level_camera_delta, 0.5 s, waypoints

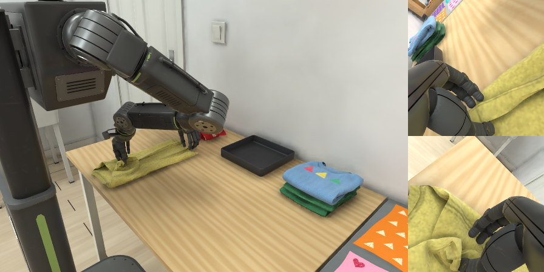R -295 507 905, 8 99 -9, -60 12 79, 27, tips 12 19 104, 18 59 105, 3 60 105, -11 60 102, -23 62 92. L -70 520 1037, 5 100 -5, -67 8 74, 28, tips 12 -19 105, 18 -60 105, 3 -60 105, -11 -60 102, -23 -62 92. Base. Camera 1311, 0 42 91, 100 1 0

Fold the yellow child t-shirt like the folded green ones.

R458503548522500520499t500499500i500500500m500500500r500500500l500500500 L471499533524500522501t500500500i500500500m500500500r500500500l500500500 B500500500
